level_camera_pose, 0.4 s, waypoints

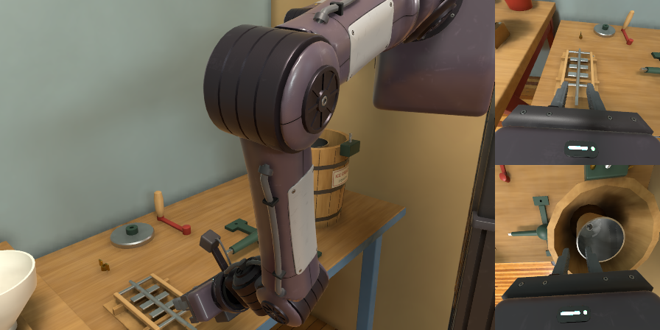R 141 288 1080, 0 100 1, 64 -1 77, 30. L -116 470 595, -62 54 57, 68 1 73, 36. Base. Camera 573, -1 34 94, 100 2 0
R535572520500600501564499577030 L471617399438554557568501573036 B500500500

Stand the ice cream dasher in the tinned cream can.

R535572520500600500565500576030 L471622399 B499500500
